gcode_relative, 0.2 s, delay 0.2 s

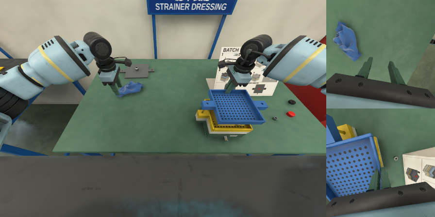R 545 -328 177, -1 0 -100, 100 0 -1, 6. L 548 225 184, 1 0 -100, -100 -1 -1, 45. Base. Head 0 54. Camera 148 0 573, 58 0 -81, 0 -100 0

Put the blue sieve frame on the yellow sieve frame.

T1 G91 G1 X0.4 Y0.1 Z-2.8 A0.0 B0.0 C0.0 S0.0
